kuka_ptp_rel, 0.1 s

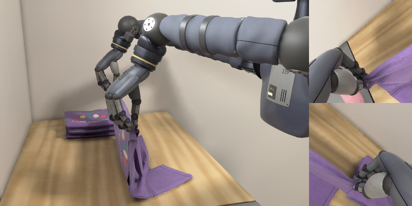R joints 109 54 -94 93 -96 79 -140, 585 -290 989, -18 0 -98, 98 -1 -18, 0, tips 15 38 125, 22 53 126, 2 50 125, -12 47 121, -28 49 109. L joints 112 36 -99 92 85 -78 57, 590 143 991, -17 0 -99, -99 1 17, 1, tips 16 -37 126, 22 -53 126, 8 -53 127, -13 -47 121, -27 -49 109. Torso joints 577. Base. Camera 703 925 1226, -21 -95 -23, -98 22 -2

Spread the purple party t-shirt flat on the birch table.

R: PTP_REL {A1 -0.97, A2 -0.85, A3 -0.19, A4 -1.48, A5 -0.11, A6 -0.85, A7 -0.51}
L: PTP_REL {A1 -1.19, A2 -0.56, A3 -0.01, A4 -1.77, A5 -0.10, A6 0.94, A7 -0.87}
L: GRIP(0.0)
